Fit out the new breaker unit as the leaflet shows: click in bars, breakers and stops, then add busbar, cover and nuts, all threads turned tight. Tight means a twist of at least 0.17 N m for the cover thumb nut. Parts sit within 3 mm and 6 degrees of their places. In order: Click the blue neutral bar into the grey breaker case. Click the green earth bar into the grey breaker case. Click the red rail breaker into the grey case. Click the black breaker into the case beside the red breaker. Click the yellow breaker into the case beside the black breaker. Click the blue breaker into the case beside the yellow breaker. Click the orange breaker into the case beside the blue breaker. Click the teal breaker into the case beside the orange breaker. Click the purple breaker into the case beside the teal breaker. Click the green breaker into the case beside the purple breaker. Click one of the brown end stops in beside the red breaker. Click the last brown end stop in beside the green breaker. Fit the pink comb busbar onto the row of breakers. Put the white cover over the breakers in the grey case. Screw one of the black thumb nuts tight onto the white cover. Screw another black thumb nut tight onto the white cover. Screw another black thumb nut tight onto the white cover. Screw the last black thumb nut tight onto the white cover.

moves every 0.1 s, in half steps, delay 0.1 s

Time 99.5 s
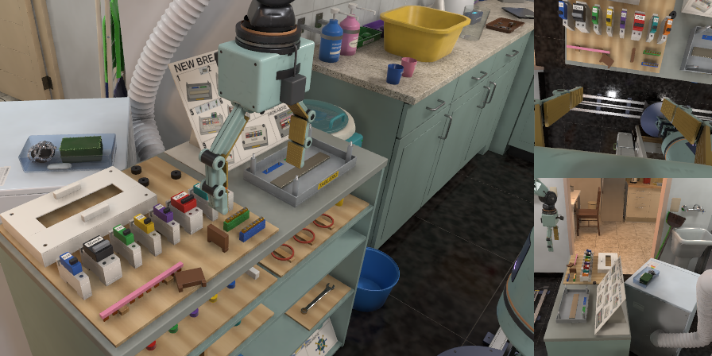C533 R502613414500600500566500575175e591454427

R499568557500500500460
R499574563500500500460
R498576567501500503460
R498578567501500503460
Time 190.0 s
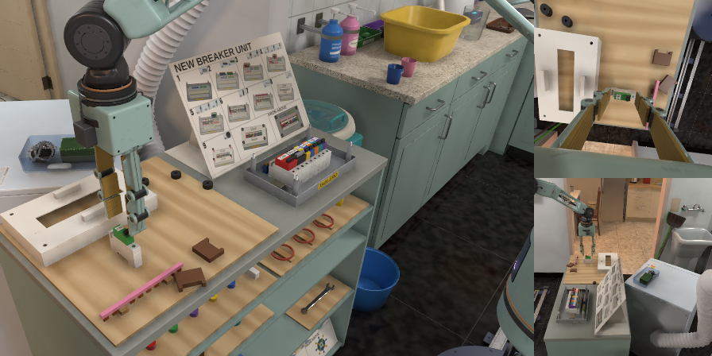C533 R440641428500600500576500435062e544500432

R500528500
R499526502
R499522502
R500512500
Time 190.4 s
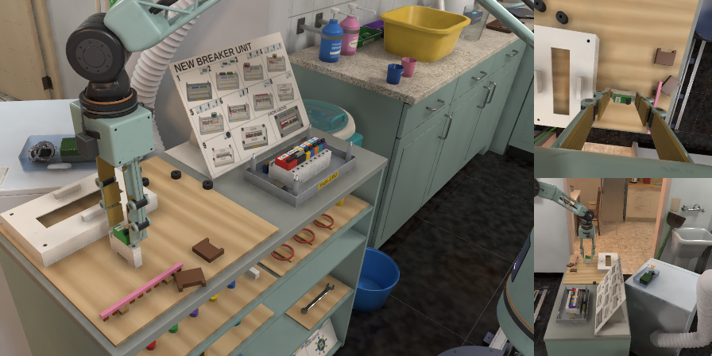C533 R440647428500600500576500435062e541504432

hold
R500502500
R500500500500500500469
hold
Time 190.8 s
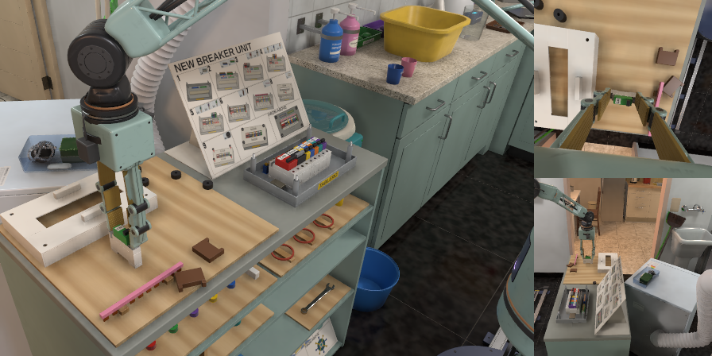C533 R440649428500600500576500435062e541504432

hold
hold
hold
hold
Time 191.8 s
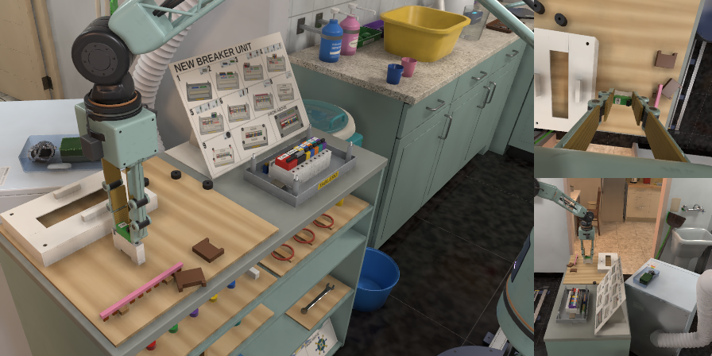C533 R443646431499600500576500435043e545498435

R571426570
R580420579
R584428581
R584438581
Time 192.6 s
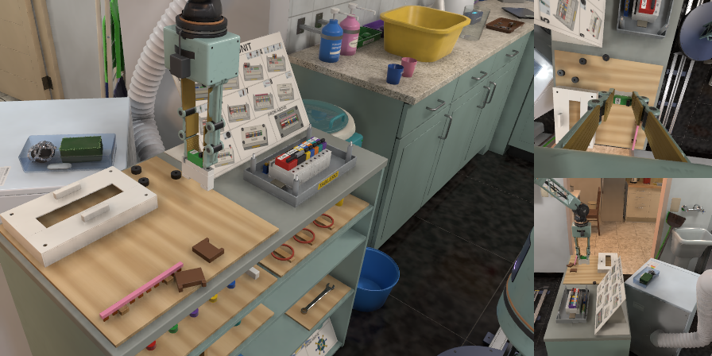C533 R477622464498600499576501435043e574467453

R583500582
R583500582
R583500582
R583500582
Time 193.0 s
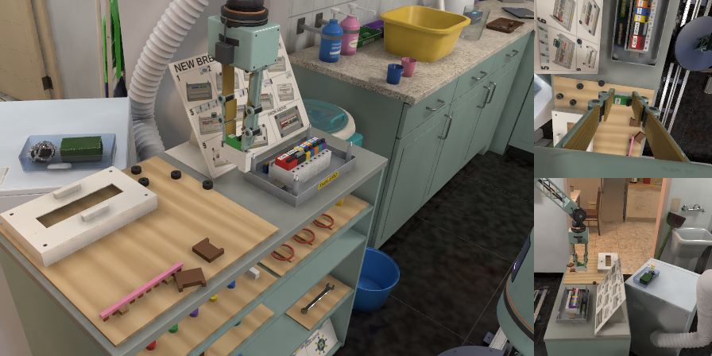C533 R495622482498600499576501435043e585460463

R583500582
R583500582
R584500581
R581500582
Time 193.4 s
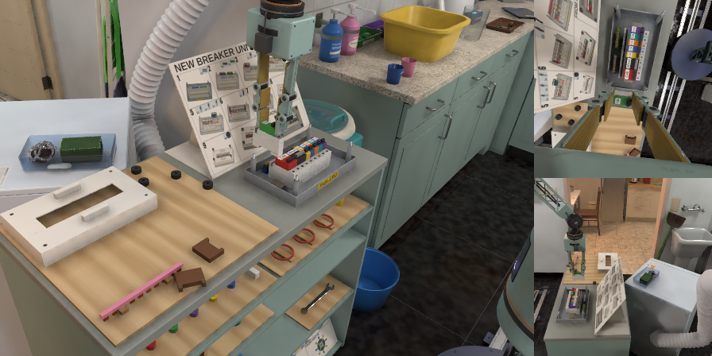C533 R513622500498600499576500435043e595455472

R583498582
R583502582
R582504580
R580508579
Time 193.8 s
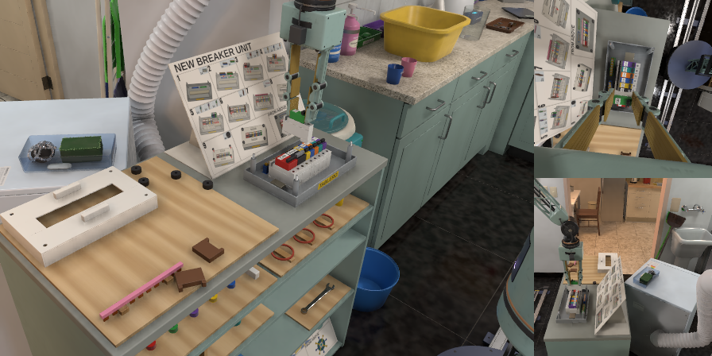C533 R531622518498600499576500435043e605452481

R569518569
R555526555
R534526535
R519520519
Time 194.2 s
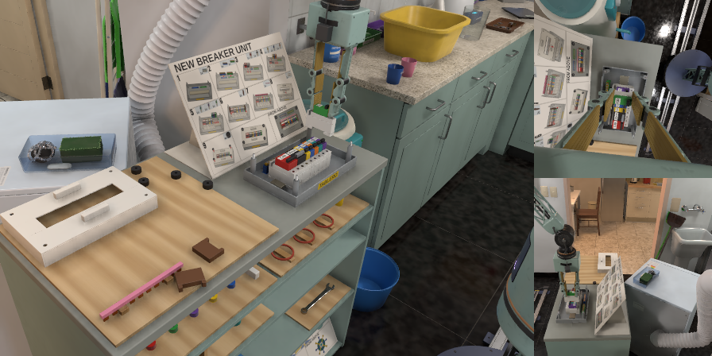C533 R545626531499600499576500435043e609452489

R506512508
hold
hold
hold
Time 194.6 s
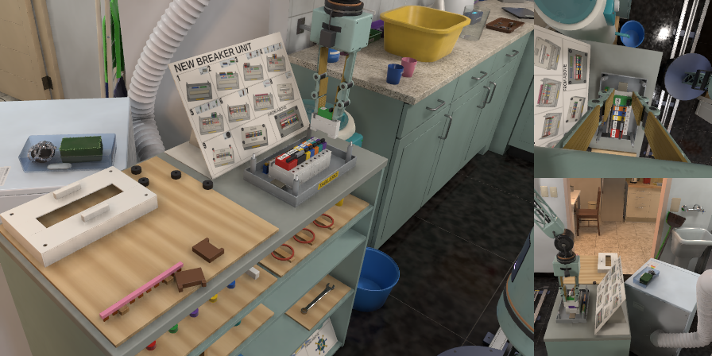C533 R547629533500600500576500435043e608453489

R500526500
R500554500
R498570499
R499566497
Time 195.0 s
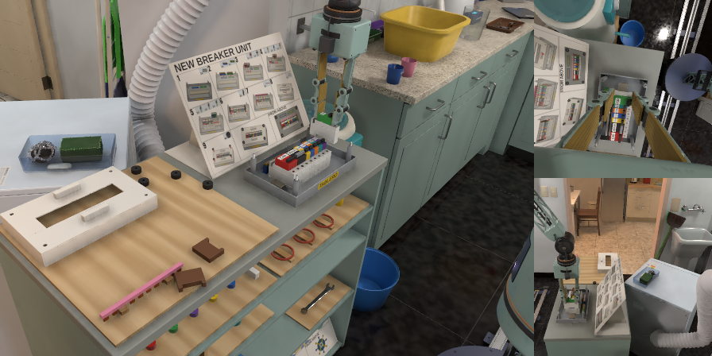C533 R547637533501600499576499435043e602458493

R497550497
R497534497
R499522496
R500520500
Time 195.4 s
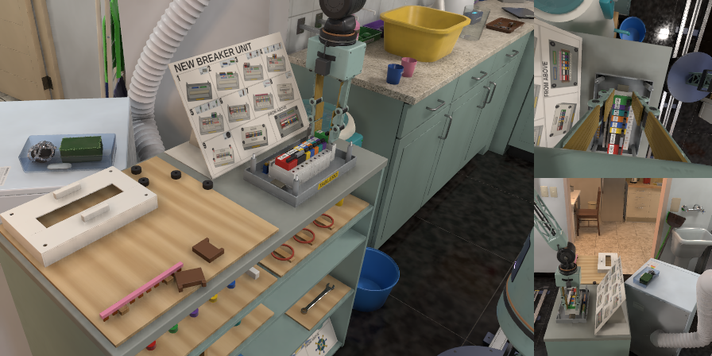C533 R546647532500600500576500435043e597462496

R500520500
R500520500
R500518500
hold
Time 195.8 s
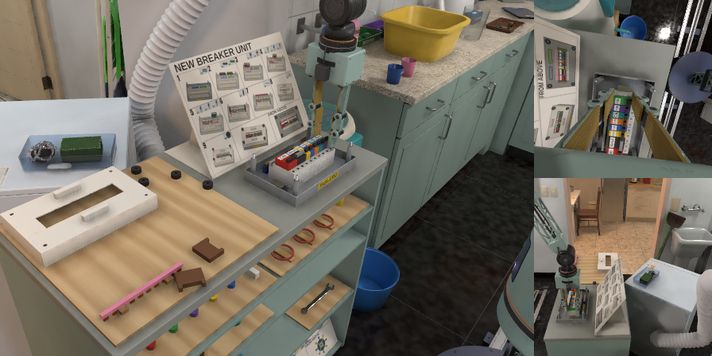C533 R546649532500600500576500435043e596463497

R500510500
R500502500
R500500500
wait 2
R500500500500500500513
hold
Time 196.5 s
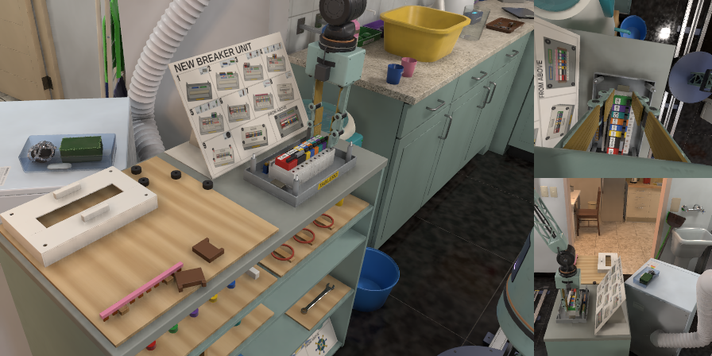C533 R546649532500600500576500435043e596463497

hold
hold
hold
hold
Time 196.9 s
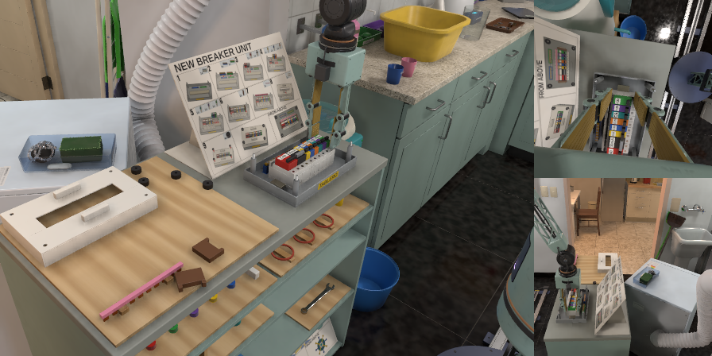C533 R546649532500600500576500435056e596463497

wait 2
R500492500
R500480500
R496468494
R490460486499500497514
R478464467498498493500
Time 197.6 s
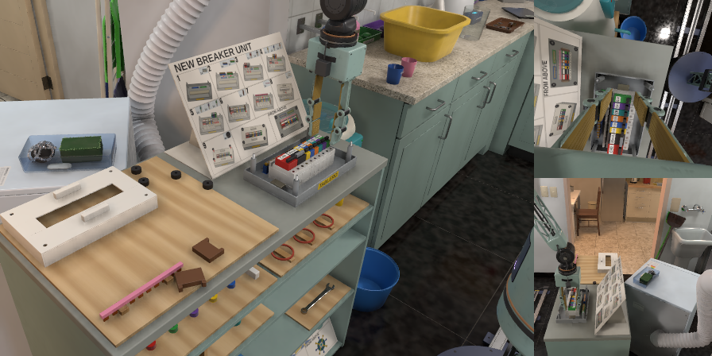C533 R545644531500600500576500435056e599460494

R465474448498496489500
R451488430499496485500
R445498417500494483500
R440502411500494481500
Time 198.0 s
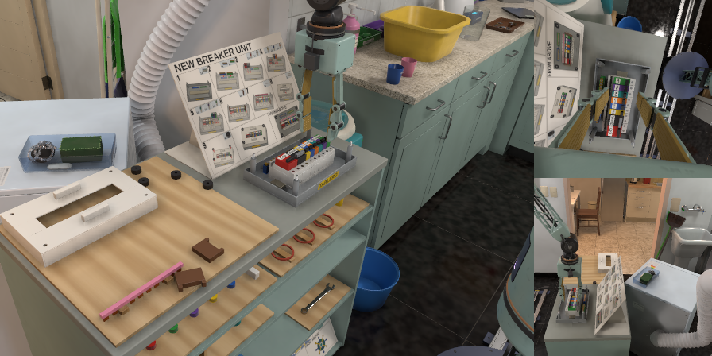C533 R537639519508600500577493437070e591461483

R440502411502496482500
R440502411504496482500
R440502413506496483500
R440502413508496484500
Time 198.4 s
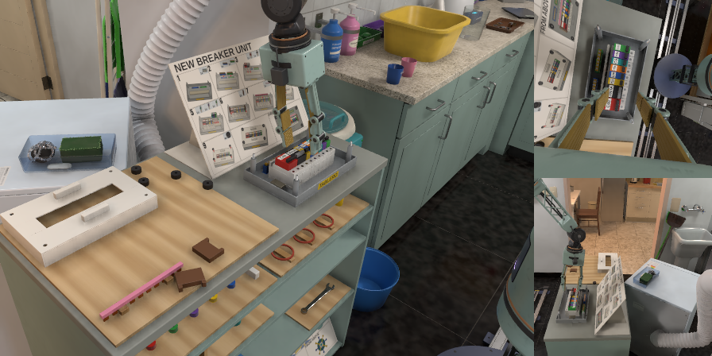C533 R524639499523597504578485439070e576468470

R442502412510496484500
R440502413512496485500
R440502413514498486500
R441502414517498489500
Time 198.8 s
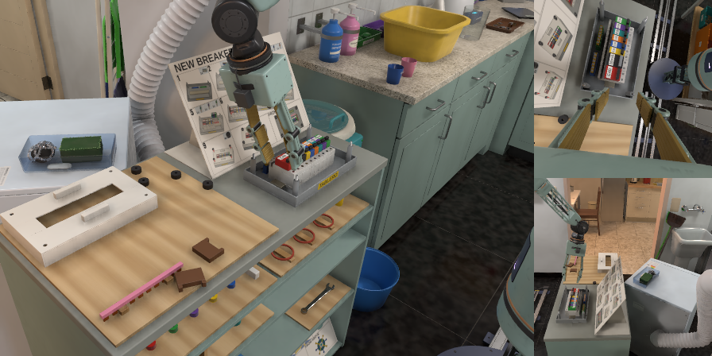C533 R511639480534593514577481439070e563477454

R440502413519496490500
R440502413519496490500
R439504415520498490500
R441506414524500492500
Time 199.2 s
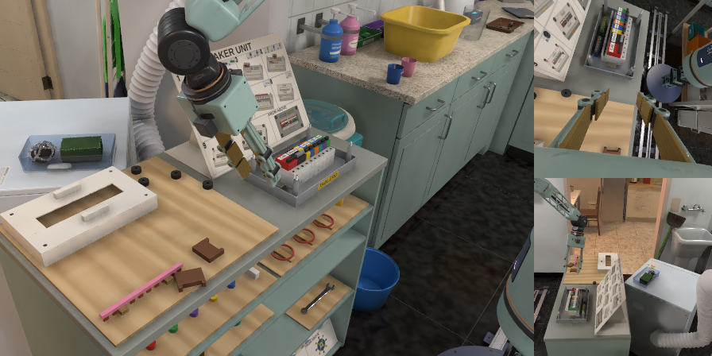C533 R498639461541587527577483438070e551490436

R440512413524498493500
R439528415525498496500
R440544417527500497500
R444558423524500498500
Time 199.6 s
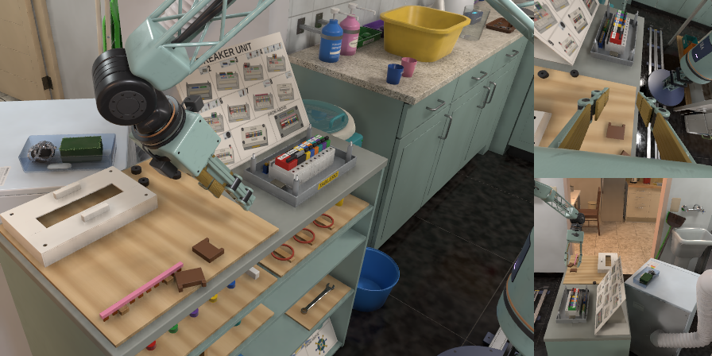C533 R485642442545579542576491436070e540509417

R453560435522500499500
R467546456515500499500
R480532474508500501500
R493514491504500501500
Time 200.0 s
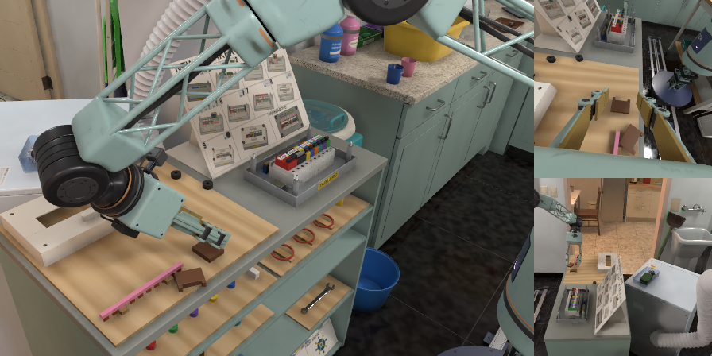C533 R476652429547571552575499434070e532529405

hold
hold
R499500502
hold
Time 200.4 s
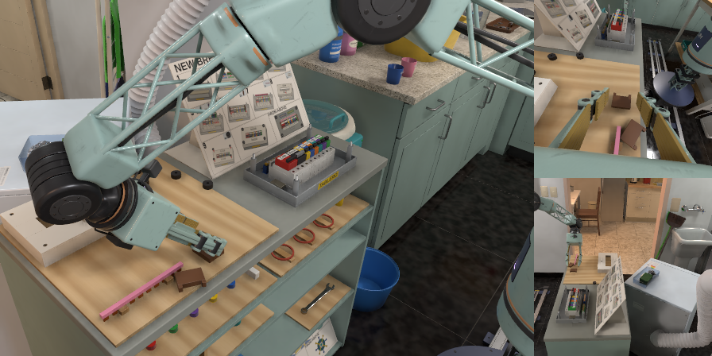C533 R475653428547570553575500434070e532529405

hold
R500508500
R500518500
R499528502
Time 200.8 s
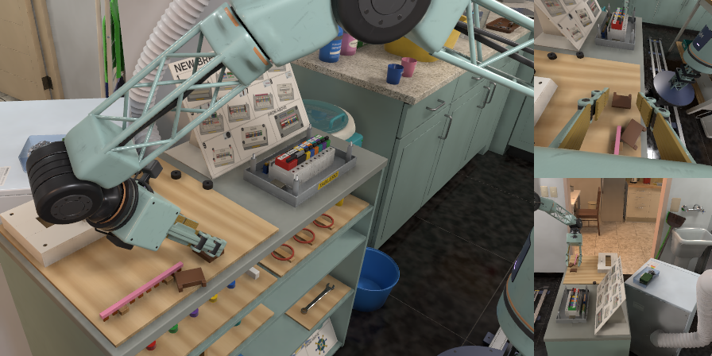C533 R475655428547571553575500434070e532530405

R499528502
R500520500
R500510500
R500504500
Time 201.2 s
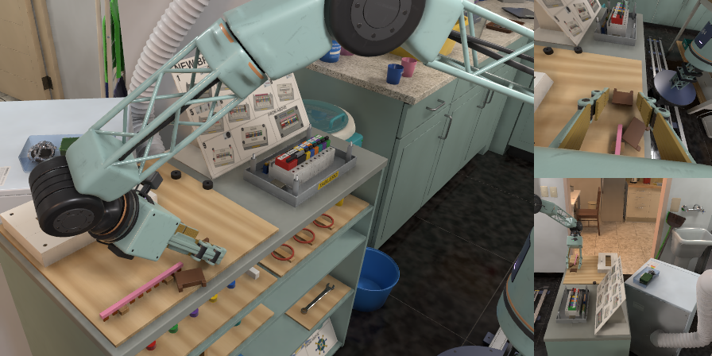C533 R475660429547570553575500434070e530533405

hold
hold
R500500500499500502470
hold
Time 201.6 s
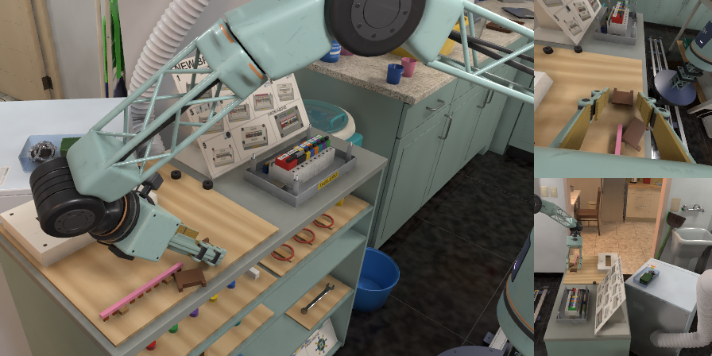C533 R475660429547571553575500434070e531533405

hold
hold
hold
hold
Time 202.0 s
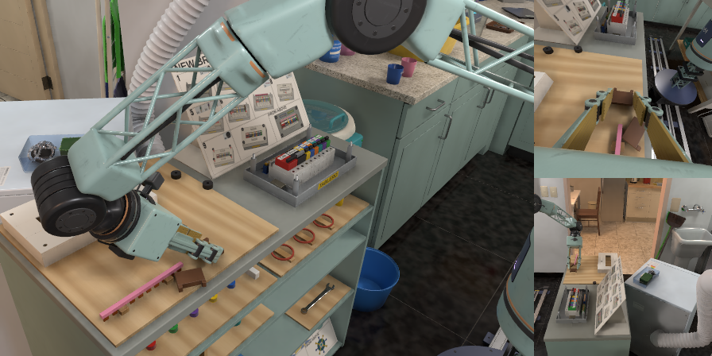C533 R475660429546571553575500434050e531533405

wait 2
R502492501501498498500
R503480503497496497500
R506462513491486490500
R513448524485476482500
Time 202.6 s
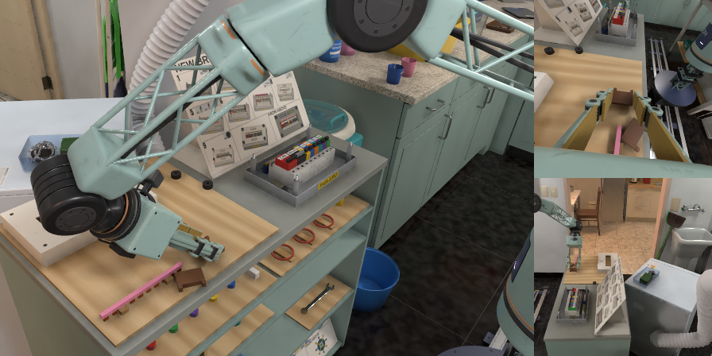C533 R476657429546571553577497437050e532529406

R520446534478464473500
R525454545470454464500
R528470552468448459500
R528486552466446458500
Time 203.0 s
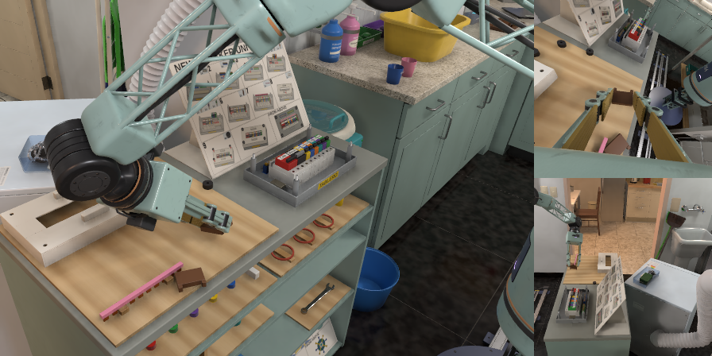C533 R480646438545571554589469467050e537516411

R530496553467446456500
R530500553467446456500
R528500552466446458500
R529498550466446458500
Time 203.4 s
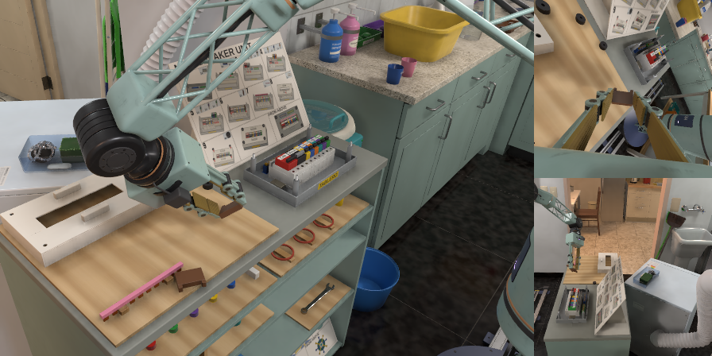C533 R487646450546571554577438516050e539510418

R530500553466446458500
R530500553466444458500
R529498550466444458500
R529498550466446458500
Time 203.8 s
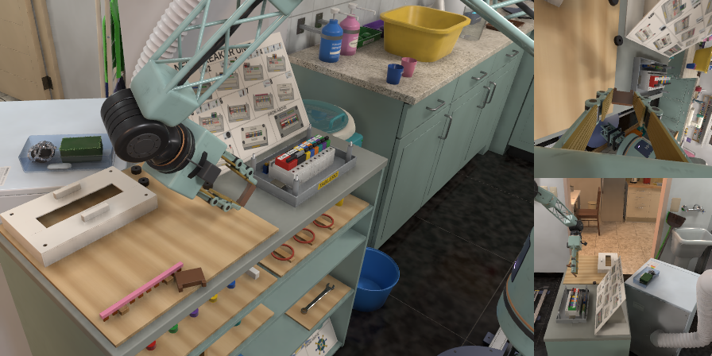C533 R493646461545571555539429559050e541505425

R528500552464446458500
R530498553464446458500
R530498553464446458500
R531500551466446458500
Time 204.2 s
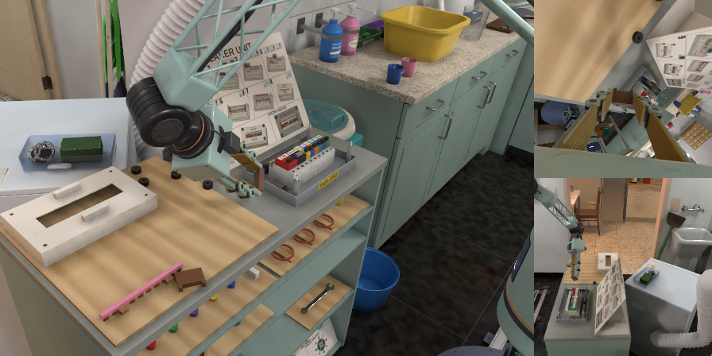C533 R500646473545571554487446583050e544500432

R530500553466446458500
R529498550466448458500
R525498545469452462500
R522500540473458467500
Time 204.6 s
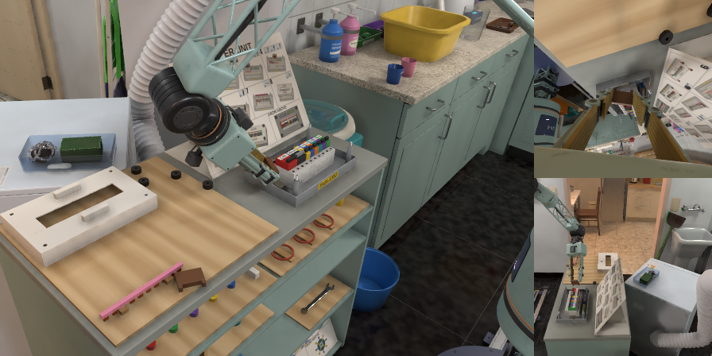C533 R506646484546571554440480578050e546497439

R516500527481472476500
R511500517488484485500
R504500508496492494500
hold
